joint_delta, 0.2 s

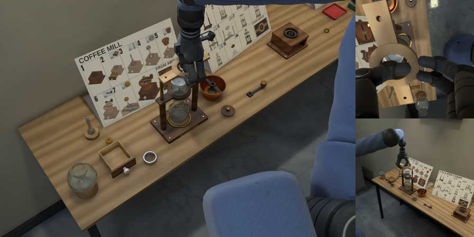R joints 125 53 -126 106 -78 18 -27, 723 -418 1110, -2 1 -100, -97 25 2, 10, tips 0 -18 158, 15 14 160, -15 14 160. Torso joints 754. Base. Camera 51 143 2059, 47 -36 -81, -61 -79 0

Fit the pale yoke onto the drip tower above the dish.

R493486493471513514486490t500516490i500486493m500484491 T501
